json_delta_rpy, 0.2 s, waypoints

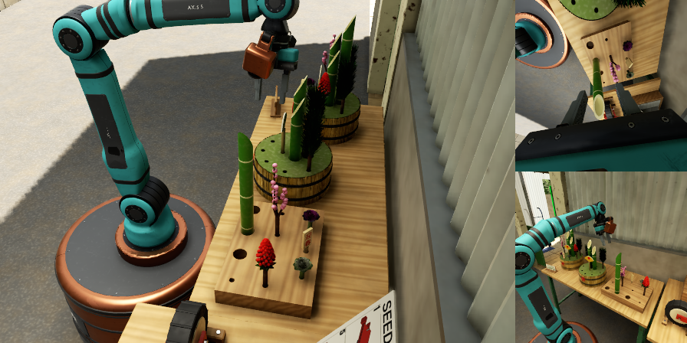R 493 -143 415, -7 -31 -95, 98 -22 0, 52. Camera 525 -1152 971, -5 79 -62, 100 6 0

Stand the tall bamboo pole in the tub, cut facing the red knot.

{"arm": {"position": {"x": -33.9, "y": -58.7, "z": 0.9}, "rotation": {"roll": -2.7, "pitch": 0.7, "yaw": -4.3}}}
